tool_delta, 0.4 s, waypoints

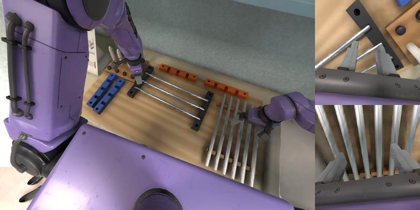R 402 551 163, 0 100 0, -94 0 34, 94. L -100 526 414, 1 100 0, -22 0 97, 38. Base. Head 20 64. Camera 635, 0 90 44, 100 0 0

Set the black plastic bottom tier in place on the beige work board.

R500500500500500500500 L403441482503492545500 B500500500
